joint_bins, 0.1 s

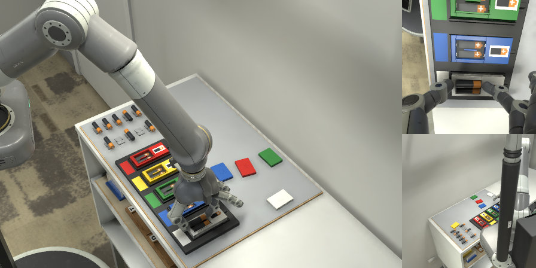R joints 34 45 5 104 -13 34 -52, 533 -265 59, 3 1 -100, 96 29 3, 54, tips 0 -42 176, 30 113 166, 0 36 177, -30 114 166. Torso joints 902. Base. Camera 299 -1163 1248, 19 70 -69, 96 -29 -2

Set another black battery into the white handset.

129 125 128 130 128 130 127 101 128 128 128 128 128 128 128 128 128 128 128 128 128 128 128 128
